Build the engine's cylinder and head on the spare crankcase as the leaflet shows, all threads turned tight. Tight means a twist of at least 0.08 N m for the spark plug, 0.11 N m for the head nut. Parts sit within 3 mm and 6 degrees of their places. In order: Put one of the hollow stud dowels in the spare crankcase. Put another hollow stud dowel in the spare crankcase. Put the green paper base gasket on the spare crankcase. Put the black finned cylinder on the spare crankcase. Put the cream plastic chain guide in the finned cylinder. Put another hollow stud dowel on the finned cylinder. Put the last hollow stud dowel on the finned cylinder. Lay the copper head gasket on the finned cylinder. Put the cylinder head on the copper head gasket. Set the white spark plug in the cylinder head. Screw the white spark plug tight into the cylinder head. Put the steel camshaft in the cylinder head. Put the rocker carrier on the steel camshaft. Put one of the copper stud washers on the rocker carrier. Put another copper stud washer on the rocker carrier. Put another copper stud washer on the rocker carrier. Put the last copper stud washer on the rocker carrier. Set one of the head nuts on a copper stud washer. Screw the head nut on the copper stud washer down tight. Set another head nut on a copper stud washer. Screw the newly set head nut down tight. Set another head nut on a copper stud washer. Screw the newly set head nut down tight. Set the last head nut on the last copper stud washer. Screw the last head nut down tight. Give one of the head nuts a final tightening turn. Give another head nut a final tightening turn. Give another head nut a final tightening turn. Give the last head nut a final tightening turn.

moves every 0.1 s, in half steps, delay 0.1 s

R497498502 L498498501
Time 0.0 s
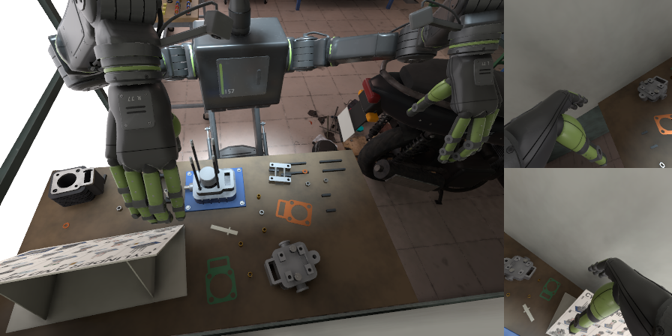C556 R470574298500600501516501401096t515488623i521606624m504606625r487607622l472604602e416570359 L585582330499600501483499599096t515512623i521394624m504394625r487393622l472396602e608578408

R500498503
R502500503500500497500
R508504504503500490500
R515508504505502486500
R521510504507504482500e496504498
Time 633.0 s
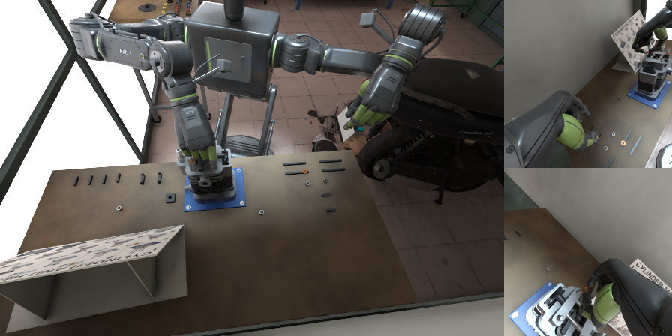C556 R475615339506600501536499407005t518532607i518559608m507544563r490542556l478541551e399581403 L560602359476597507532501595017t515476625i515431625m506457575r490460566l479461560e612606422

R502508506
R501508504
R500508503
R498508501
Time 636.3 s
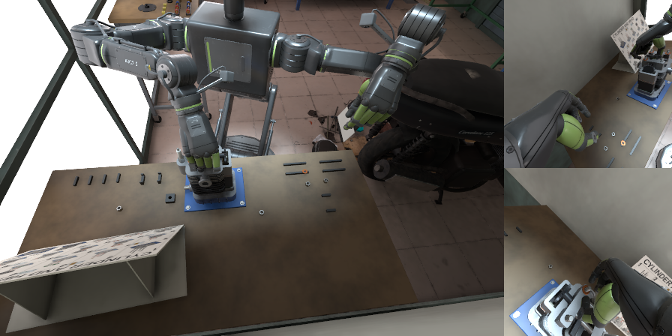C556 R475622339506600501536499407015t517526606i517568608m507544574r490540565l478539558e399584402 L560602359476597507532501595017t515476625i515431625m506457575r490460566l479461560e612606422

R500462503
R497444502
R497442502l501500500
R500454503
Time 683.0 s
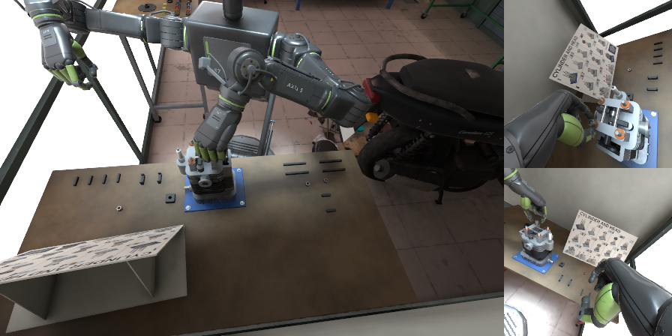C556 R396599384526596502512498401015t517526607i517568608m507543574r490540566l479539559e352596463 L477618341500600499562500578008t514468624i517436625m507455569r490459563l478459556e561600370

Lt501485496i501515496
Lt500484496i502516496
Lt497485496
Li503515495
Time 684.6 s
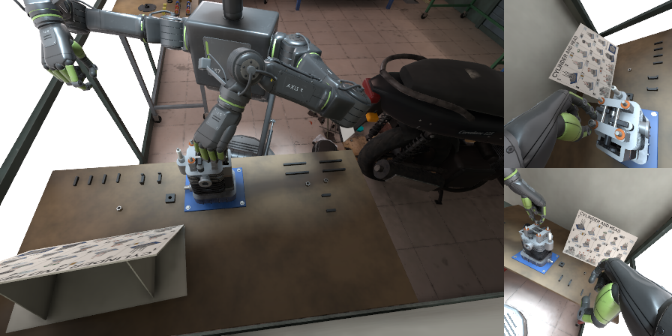C556 R396599384526596502512498401015t517526607i517568608m507543574r490540566l479539559e352596463 L477618340500600500562500578000t503463625i527441625m507455569r490459563l478459556e561600370

Lt512506500i489495500
Lt510502499i491499499
Lt506495498i496506498
Lt502487497i500513497
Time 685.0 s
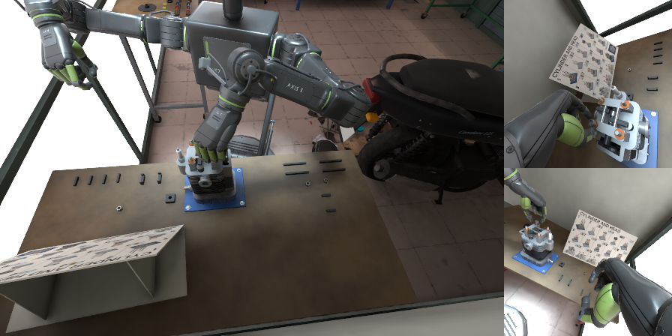C556 R396599384526596502512498401015t517526607i517568608m507543574r490540566l479539559e352596463 L477618341500600499562500578007t516468624i516437625m507455569r490459563l478459556e561600370

Lt501484496i502516496
Lt498485496i503515496
hold
Lt498485495i503515495
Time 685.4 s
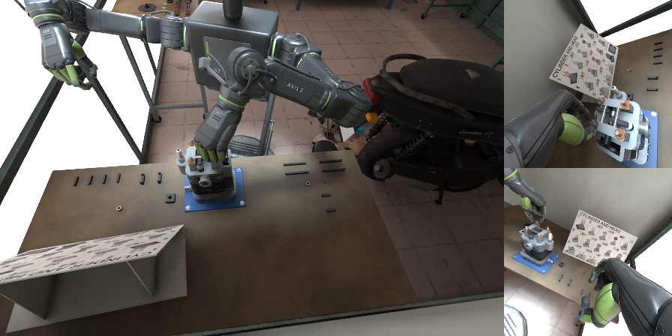C556 R396599384526596502512498401015t517526607i517568608m507543574r490540566l479539559e352596463 L477618341500600499562500578002t515464624i516441625m507455569r490459563l478459556e561600370

Lt499484495
Lt500483495i503515494
hold
Lt502482496i502515495
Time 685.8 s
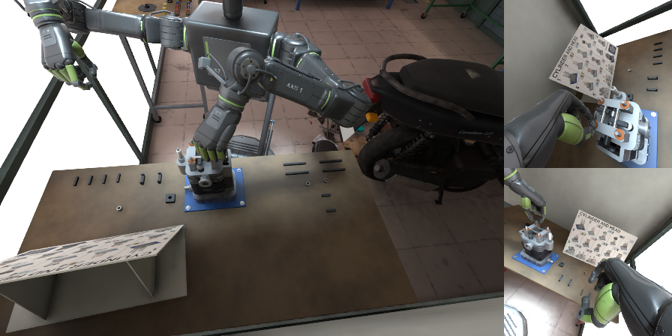C556 R396599384526596502512498401015t517526607i517568608m507543574r490540566l479539559e352596463 L477618341500600499562500578000t511463624i520441625m507455569r490459563l478459556e561600370

Li500515495
hold
Lt497498500i504502500
Lt495501499i505500499
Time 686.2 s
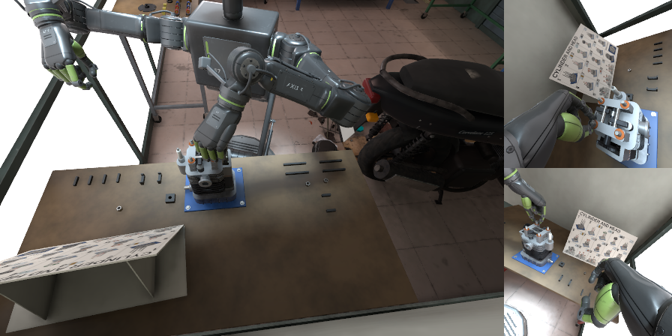C556 R396599384526596502512498401015t517526607i517568608m507543574r490540566l479539559e352596463 L477617341500600499562500578000t508461625i523443625m507455569r490459563l478459556e561600370

Li505499499
Lt499504499i500496499
Lt506506500i495494500
Lt511507500i490494500
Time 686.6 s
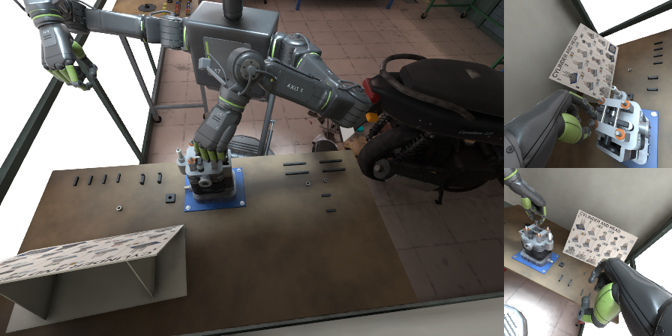C556 R396599384526596502512498401015t517526607i517568608m507543574r490540566l479539559e352596463 L477618340500600499562500578001t504463624i527441624m507455569r490459563l478459556e561600370

Lt511505500i489496500
Lt507498500i493502500
Lt503490498i498510498
Lt501484496i502516496
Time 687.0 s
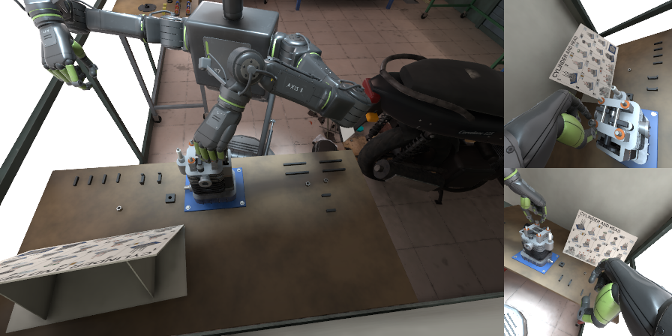C556 R396599384526596502512498401015t517526607i517568608m507543574r490540566l479539559e352596463 L477618341500600499562500578006t516467624i515437625m507455569r490459563l478459556e561600370

Lt498484496i503516496
hold
Li503515495
Lt500484495
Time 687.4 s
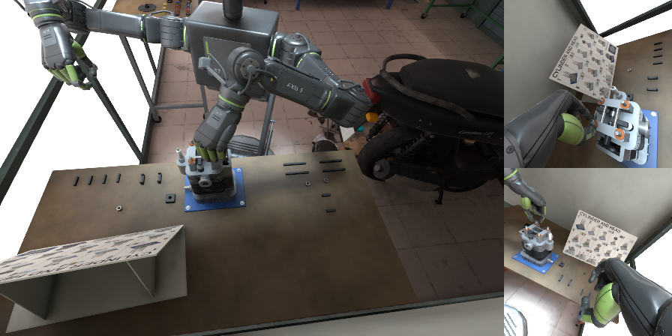C556 R396599384526596502512498401015t517526607i517568608m507543574r490540566l479539559e352596463 L477618341500600499562501578002t513464624i517441625m507455569r490459563l478459556e561600370

Li503515494
Lt501483495
Lt502482495i502515494
Lt503483496i501515495
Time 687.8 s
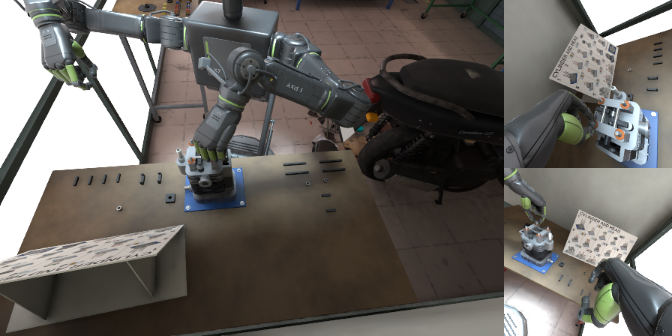C556 R396599384526596502512498401015t517526607i517568608m507543574r490540566l479539559e352596463 L477618341500600499562500578000t510463624i521442625m507455569r490459563l478459556e561600370

Lt504483496i500515495
Lt498498500i502502500
Lt496501500i502499500
Lt495502500i503498500
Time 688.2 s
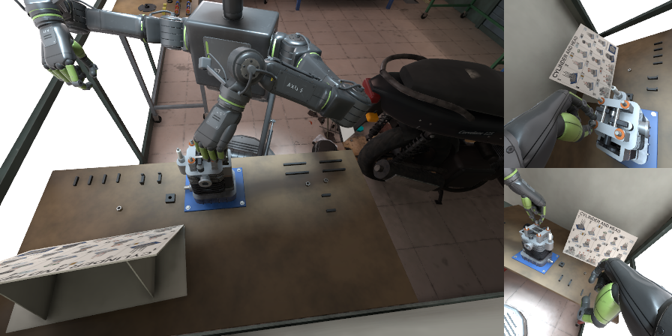C556 R396599384526596502512498401015t517526607i517568608m507543574r490540566l479539559e352596463 L477618341500600499562500578000t506461624i525443625m507455569r490459563l478459556e561600370

Lt498503500i502497500
Lt504505500i497495500
Lt510506500i492494500
Lt512505500i489495500
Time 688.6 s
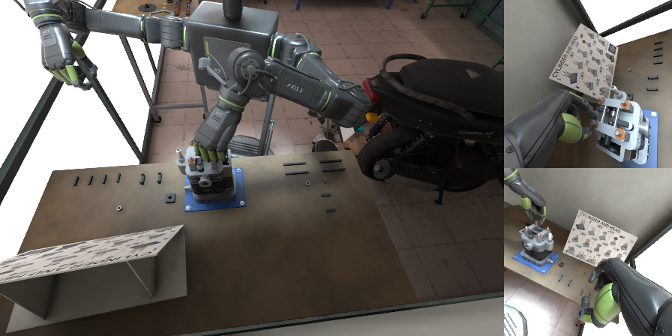C556 R396599384526596502512498401015t517526607i517568608m507543574r490540566l479539559e352596463 L477618340500600499562500578003t506465624i525439625m507455569r490459563l478459556e561600370

Lt509501499i492500499
Lt505494498i497507498
Lt502486497i501514497
Lt501484496i502516496
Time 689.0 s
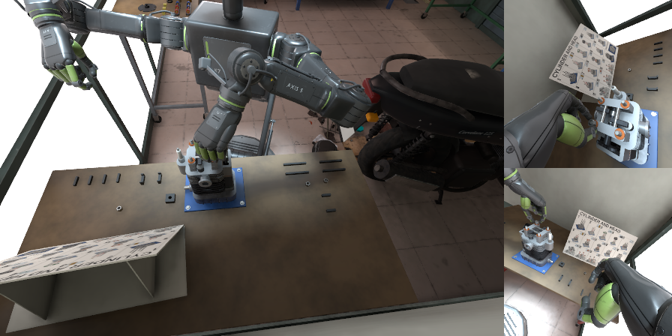C556 R396599384526596502512498401015t517526607i517568608m507543574r490540566l479539559e352596463 L477618341500600499562500578004t517466623i516439624m507455569r490459563l478459556e561600370

Lt498485496
Lt497485495i502515495
Li503515494
Lt499484495
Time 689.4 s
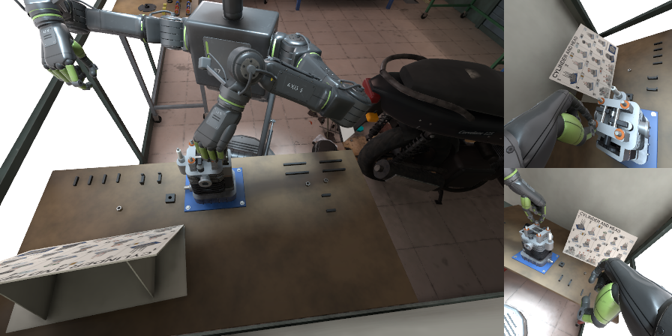C556 R396599384526596502512498401015t517526607i517568608m507543574r490540566l479539559e352596463 L477618341500600499562500578002t514464624i516441625m507455569r490459563l478459556e561600370

Lt500483495i503515494
Li503515495
Lt502482496
Li501515495
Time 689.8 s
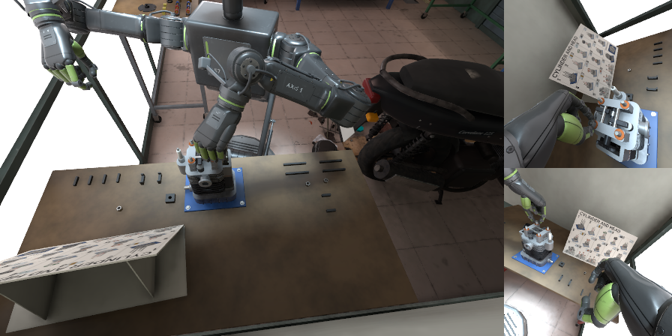C556 R396599384526596502512498401015t517526607i517568608m507543574r490540566l479539559e352596463 L477618341500600499562500578000t510463624i521442625m507455569r490459563l478459556e561600370

Li498515494
Lt497499500i503501500
Lt495501500i505499500
Lt496502500i504498500
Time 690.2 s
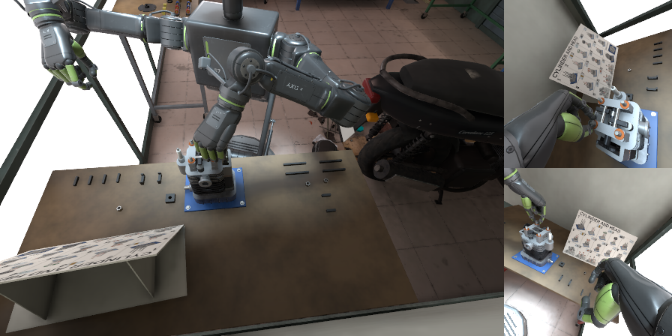C556 R396599384526596502512498401015t517526607i517568608m507543574r490540566l479539559e352596463 L477618341500600499562500578000t506461625i525443625m507455569r490459563l478459556e561600370

Lt500504500i499496500
Lt507506500i493494500
L502498503t511506500i489494500
Lt511503499i490497499
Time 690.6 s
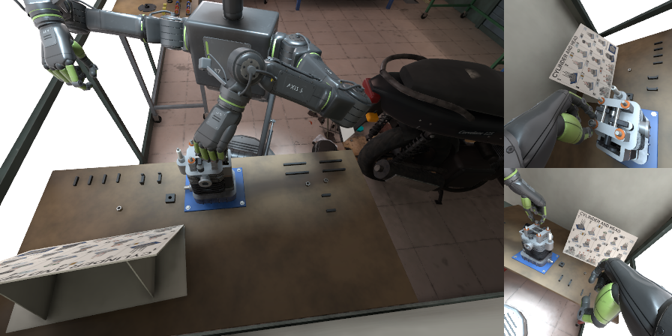C556 R396599384526596502512498401015t517526607i517568608m507543574r490540566l479539559e352596463 L477618341500600499562500578005t508466625i523438625m507455569r490459563l478459556e561600370

Lt507497499i495504499
Lt503489497i500512497
Lt501484496i502516496
Lt497485496i502515496
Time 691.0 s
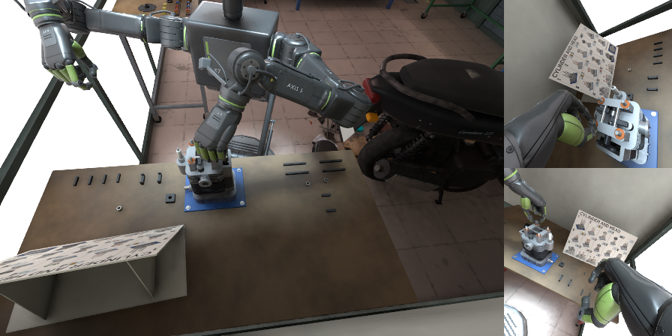C556 R396599384526596502512498401015t517526607i517568608m507543574r490540566l479539559e352596463 L477618341500600499562500578003t517465624i516440624m507455569r490459563l478459556e561600370

hold
Lt498485495i503515495
Lt499484495
Lt500483495i504515494
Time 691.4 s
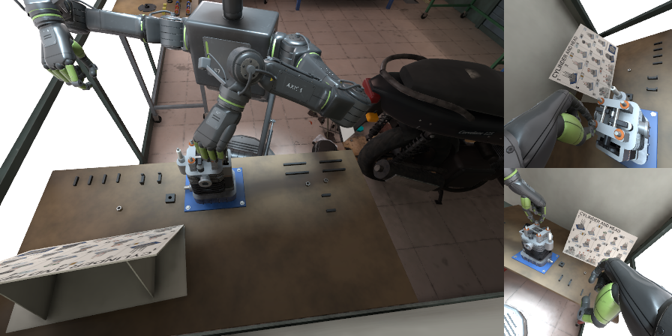C556 R396599384526596502512498401015t517526607i517568608m507543574r490540566l479539559e352596463 L477618341500600499562500578002t513464624i517441625m507455569r490459563l478459556e561600370

hold
Lt502483496i503516495
Lt503483496
Lt504483496
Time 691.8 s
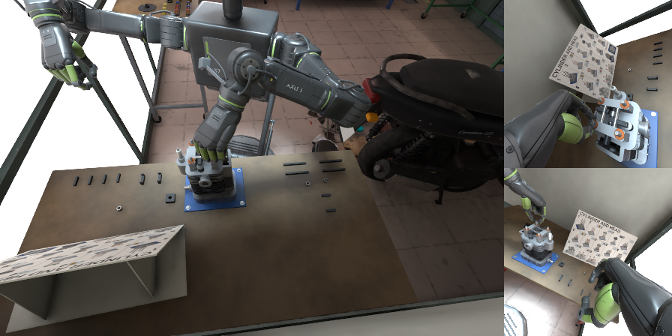C556 R396599384526596502512498401015t517526607i517568608m507543574r490540566l479539559e352596463 L477618341500600499562500578000t509462624i523443625m507455569r490459563l478459556e561600370

Lt497498500i501501500
Lt496501500i503499500
Lt496502499i504498499
Lt499504499i501497499
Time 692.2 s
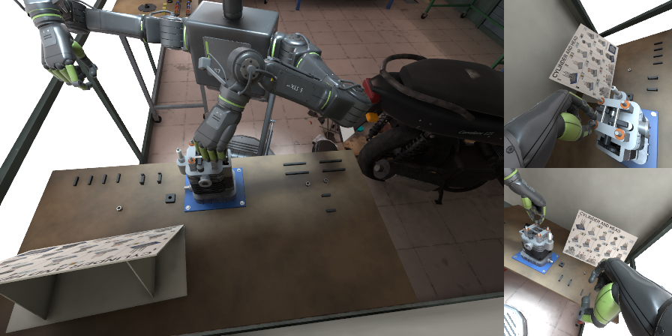C556 R396599384526596502512498401015t517526607i517568608m507543574r490540566l479539559e352596463 L477618341500600499562500578000t505461624i526443625m507455569r490459563l478459556e561600370

Lt505506500i496494500
Lt510507500i490494500
Lt512505500i489496500
Lt508500500i493501500
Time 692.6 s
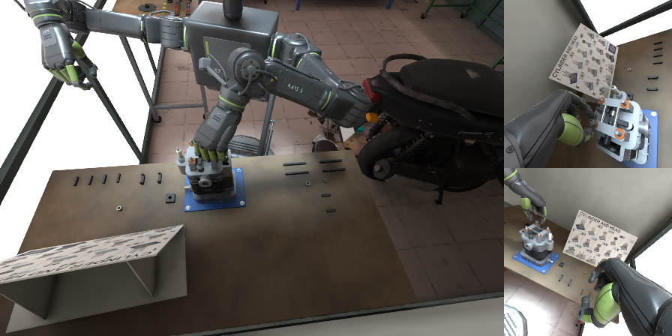C556 R396599384526596502512498401015t517526607i517568608m507543574r490540566l479539559e352596463 L477618341500600499562500578007t511467624i521437625m507455569r490459563l478459556e561600370

Lt504492498i498509498
Lt501485496i501515496
Lt501484496i502516496
Lt497485496
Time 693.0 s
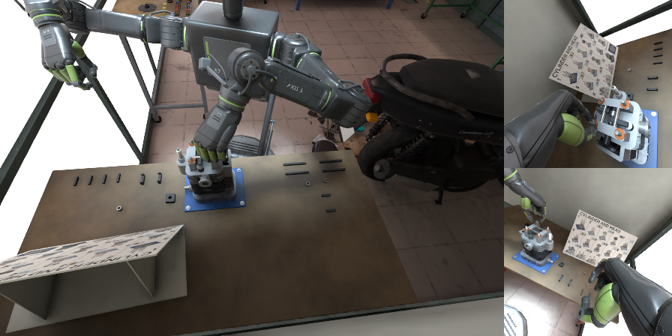C556 R396599384526596502512498401015t517526607i517568608m507543574r490540566l479539559e352596463 L477618341500600499562500578002t517465624i516440624m507455569r490459563l478459556e561600370

Li503515495
Lt498485495
Lt499484495i504516494
Lt500483495
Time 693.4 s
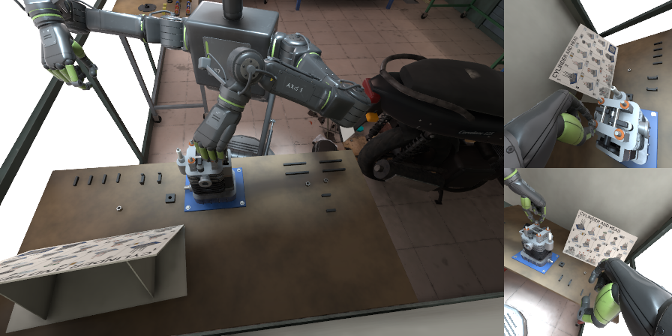C556 R396599384526596502512498401015t517526607i517568608m507543574r490540566l479539559e352596463 L477618341500600499562500578002t513464624i517441625m507455569r490459563l478459556e561600370

Li503515494
Lt502483496i501516495
Lt504483496
Li498515494
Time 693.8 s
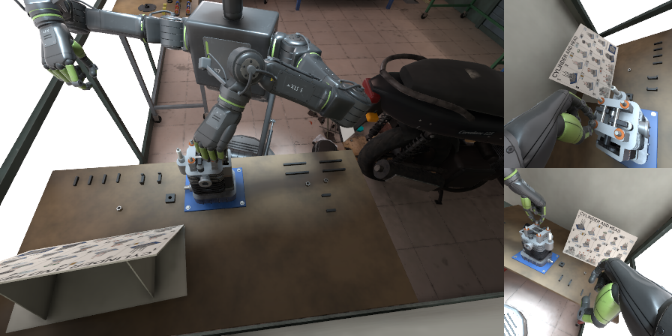C556 R396599384526596502512498401015t517526607i517568608m507543574r490540566l479539559e352596463 L477618341500600499562500578000t508461624i523443625m507455569r490459563l478459556e561600370

Lt497500500i503500499
Lt495502500i505498499
Lt496503500i503497500
Lt501505500i498495500
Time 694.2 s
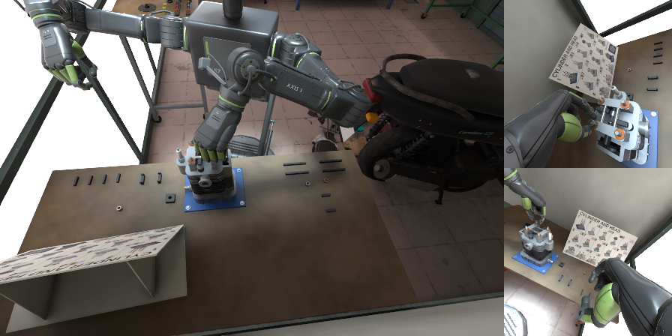C556 R396599384526596502512498401015t517526607i517568608m507543574r490540566l479539559e352596463 L477618340500600499562500578000t504462624i527442625m507455569r490459563l478459556e561600370

Lt508506500i492494500
Lt512505500i489495500
Lt510502500i491499500
Lt506495499i496506499
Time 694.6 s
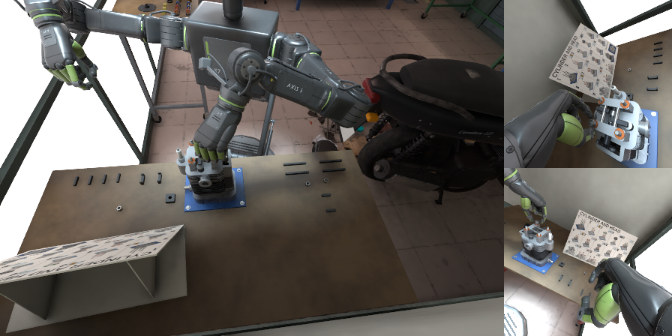C556 R396599384526596502512498401015t517526607i517568608m507543574r490540566l479539559e352596463 L477618341500600499562500578008t513468624i518436625m507455569r490459563l478459556e561600370

Lt502487497i500513497
Lt501483495i502516495
Lt498485495i503515495
Li503515495
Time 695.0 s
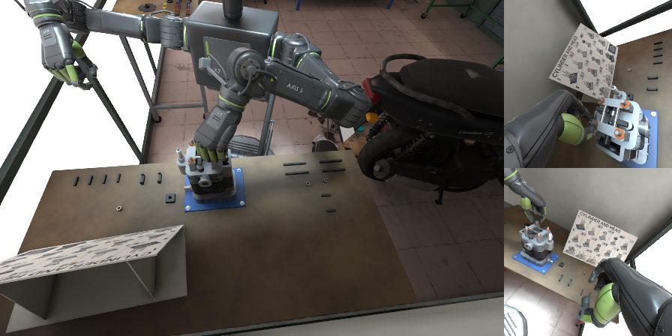C556 R396599384526596502512498401015t517526607i517568608m507543574r490540566l479539559e352596463 L477618341500600499562500578002t516464624i516440625m507455569r490459563l478459556e561600370

Lt498485495
Lt499484495
Li503515495
Lt501483495
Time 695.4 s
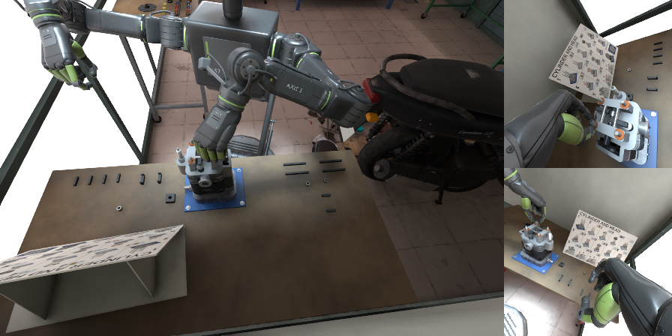C556 R396599384526596502512498401015t517526607i517568608m507543574r490540566l479539559e352596463 L477618341500600499562500578001t512464624i517441625m507455569r490459563l478459556e561600370

Lt502483496i503516495
Lt503483496
Lt504483496
Lt497498500i502501500
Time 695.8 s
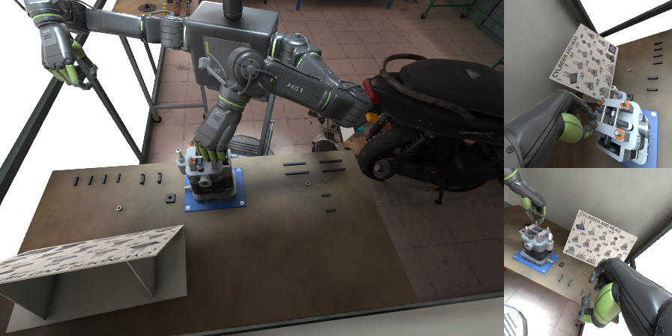C556 R396599384526596502512498401015t517526607i517568608m507543574r490540566l479539559e352596463 L477618341500600499562501578000t508461624i524443625m507455569r490459563l478459556e561600370

Lt495501500i504499500
Lt495502500i504498500
Lt499504499i500497499
Lt506506500i495494500
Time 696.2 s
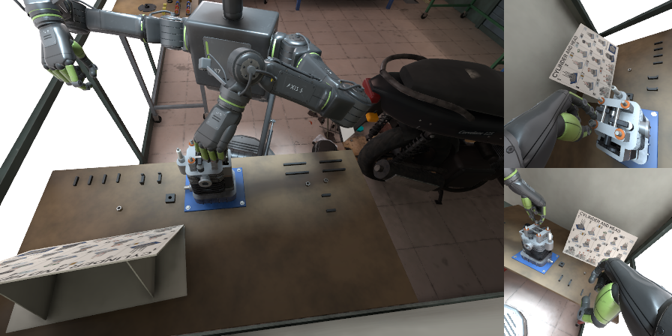C556 R396599384526596502512498401015t517526607i517568608m507543574r490540566l479539559e352596463 L477618340500600499562500578000t503462624i528442625m507455569r490459563l478459556e561600370

Lt511506500i490494500
Lt512505500i490496500
Lt508499499i494502499
Lt503490498i498510498
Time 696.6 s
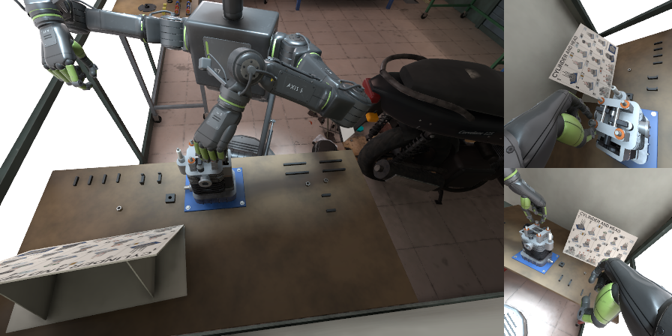C556 R396599384526596502512498401015t517526607i517568608m507543574r490540566l479539559e352596463 L477618341500600499562500578008t515468624i517436625m507455569r490459563l478459556e561600370

Lt501484496i501516496
Lt497485496i502516496
Li503515495
Lt498485496i503515495
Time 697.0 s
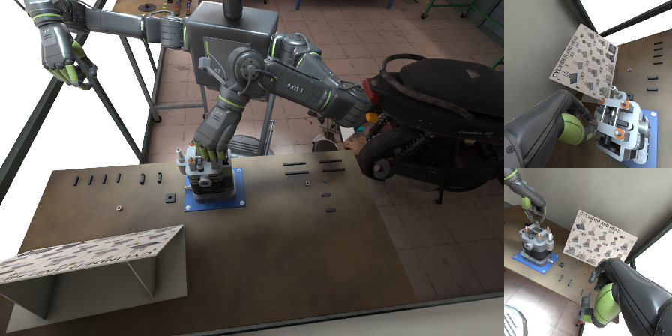C556 R396599384526596502512498401015t517526607i517568608m507543574r490540566l479539559e352596463 L477618341500600499562500578002t515464624i516440625m507455569r490459563l478459556e561600370

Lt499485495i503515494
Lt500484495i503515494
Lt501483495
Li502515495
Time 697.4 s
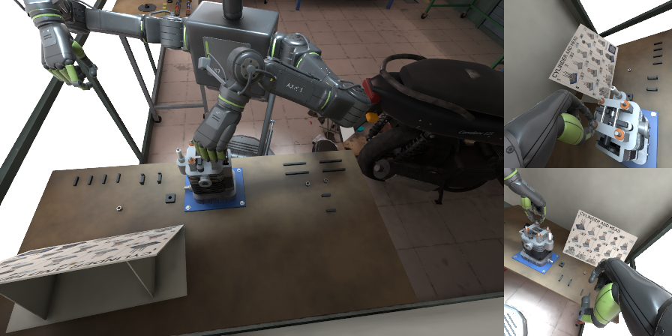C556 R396599384526596502512498401015t517526607i517568608m507543574r490540566l479539559e352596463 L477618341500600499562500578001t511464624i519441625m507455569r490459563l478459556e561600370

Lt503483496i501515495
Li500516495
Lt497498500i503503500
Lt495500500i504501500
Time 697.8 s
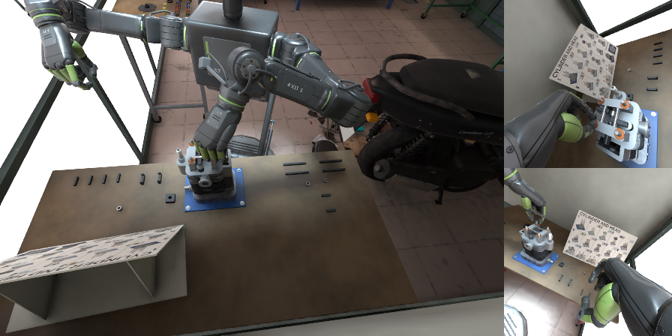C556 R396599384526596502512498401015t517526607i517568608m507543574r490540566l479539559e352596463 L477618341500600499562500578000t509461624i523443626m507455569r490459563l478459556e561600370

Lt495501499i505499499
Lt498503499i502497499
Lt503505500i496495500
Lt509507500i491494500
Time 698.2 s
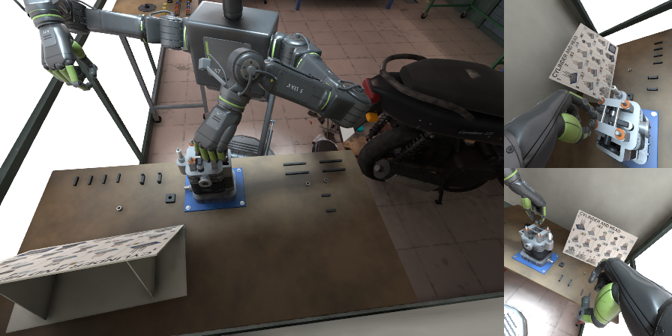C556 R396599384526596502512498401015t517526607i517568608m507543574r490540566l479539559e352596463 L477618340500600499562500578000t504463624i528441625m507455569r490459563l478459556e561600370

Lt512505500i489495500
Lt509501500i492499500
Lt505493499i497507499
Lt502486497i501515497
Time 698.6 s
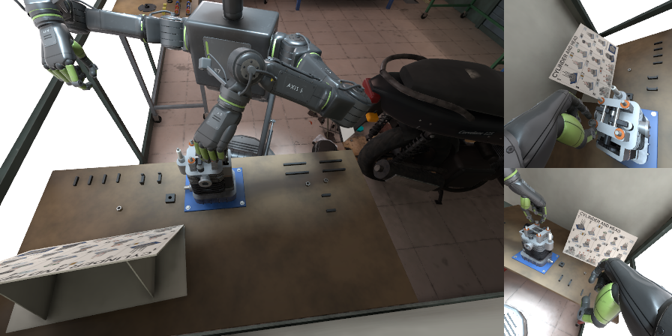C556 R396599384526596502512498401015t517526607i517568608m507543574r490540566l479539559e352596463 L477618341500600499562500578007t516468624i516436625m507455569r490459563l478459556e561600370

Lt501483495i502517495
Lt497485496
Li503515495
Lt498485495
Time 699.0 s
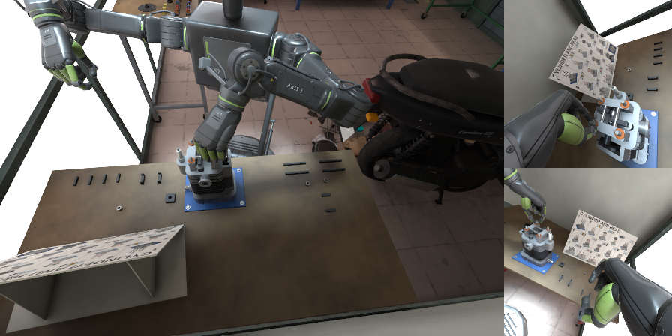C556 R396599384526596502512498401015t517526607i517568608m507543574r490540566l479539559e352596463 L477618341500600499562500578002t515464624i516440625m507455569r490459563l478459556e561600370

Lt500484495i504515494
Lt501483495i503515494
Li502516494
Lt503483496i501515495
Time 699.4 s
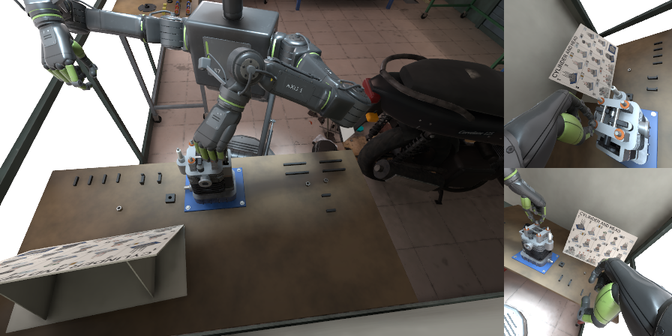C556 R396599384526596502512498401015t517526607i517568608m507543574r490540566l479539559e352596463 L477618341500600499562500578000t510463624i520442625m507455569r490459563l478459556e561600370

Lt504483496i500516495
hold
L503500500t497499500i503501500
Lt495502500i504499499
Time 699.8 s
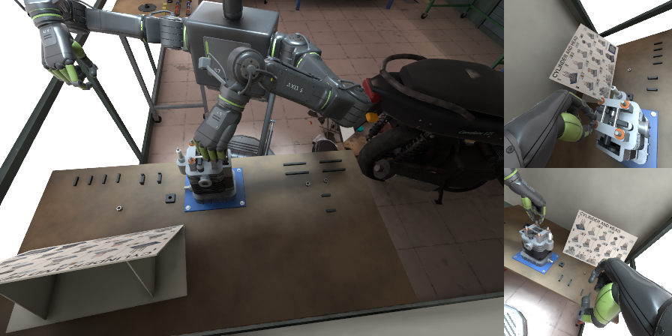C556 R396599384526596502512498401015t517526607i517568608m507543574r490540566l479539559e352596463 L477618341500600499562500578000t508460624i524443626m507455569r490459563l478459556e561600370

Lt496503500i504498499
Lt501505500i499495500
Lt507506500i493494500
Lt511506500i489494500
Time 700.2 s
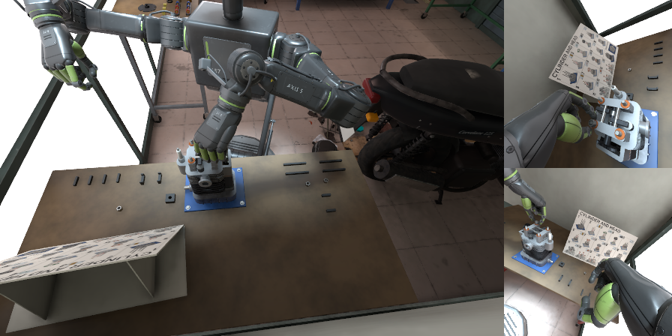C556 R396599384526596502512498401015t517526607i517568608m507543574r490540566l479539559e352596463 L477618340500600499562500578002t505464624i527440625m507455569r490459563l478459556e561600370

Lt510503500i490498500
Lt507497499i495504499
Lt503489497i499512497
Lt501483496i502516496
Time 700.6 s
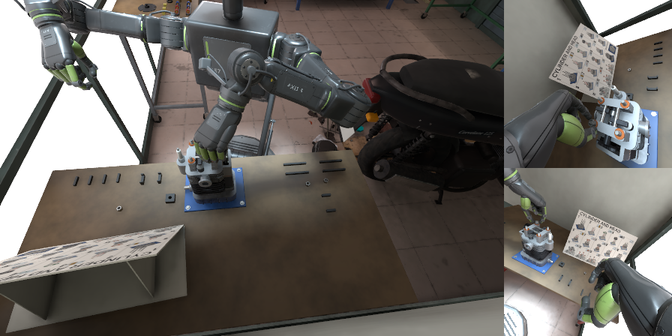C556 R396599384526596502512498401015t517526607i517568608m507543574r490540566l479539559e352596463 L477618341500600499562500578005t516466624i516439625m507455569r490459563l478459556e561600370

Lt498485496i503515496
hold
Lt498485495i503515495
Lt499484495
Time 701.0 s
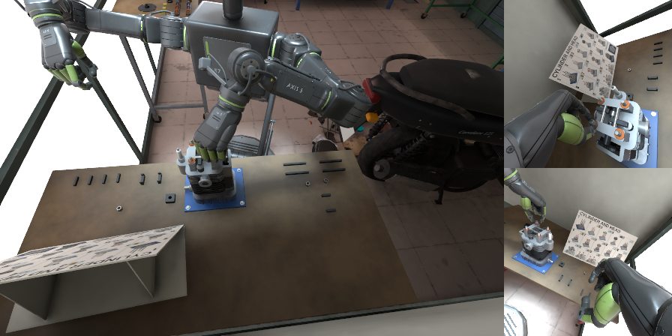C556 R396599384526596502512498401015t517526607i517568608m507543574r490540566l479539559e352596463 L477618341500600499562500578002t514464624i517441625m507455569r490459563l478459556e561600370

Li502515494
Lt501483495i502515494
Lt502483495i503516494
Lt503483496i502515495
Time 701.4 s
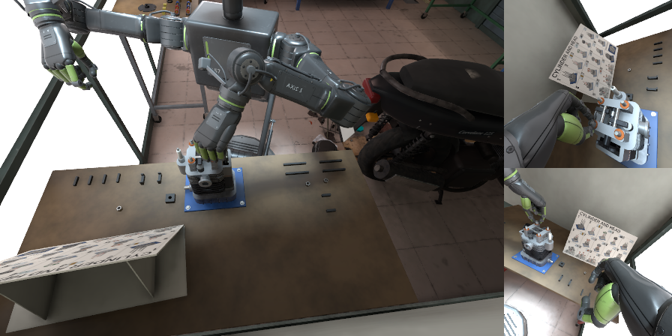C556 R396599384526596502512498401015t517526607i517568608m507543574r490540566l479539559e352596463 L477618341500600499562500578000t510463624i520441625m507455569r490459563l478459556e561600370

Lt504483496i500515495
Lt497498500i501502500
Lt495501500i503500500
Lt495502499i504499499
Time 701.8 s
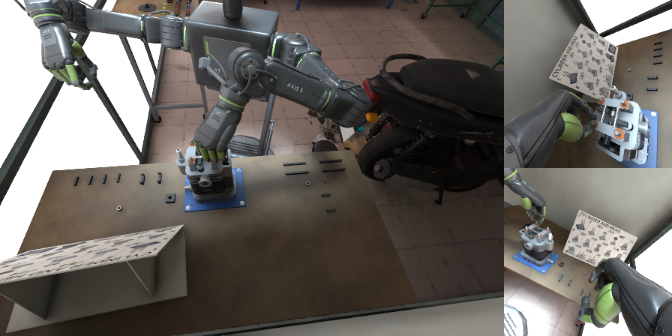C556 R396599384526596502512498401015t517526607i517568608m507543574r490540566l479539559e352596463 L477618341500600499562500578000t507461624i525443626m507455569r490459563l478459556e561600370

Lt499504500i502497499
Lt505506500i496494500
Lt510506500i490494500
Lt512505500i489496500
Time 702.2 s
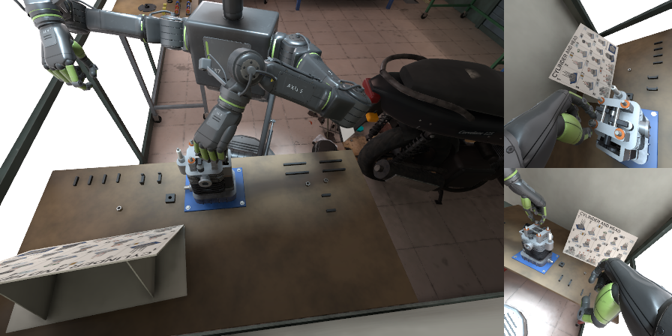C556 R396599384526596502512498401015t517526607i517568608m507543574r490540566l479539559e352596463 L477618341500600499562500578004t507465624i525439625m507455569r490459563l478459556e561600370

Lt508500499i493501499
Lt504492498i498508498
Lt501485497i501515497
Lt501483496i502516496
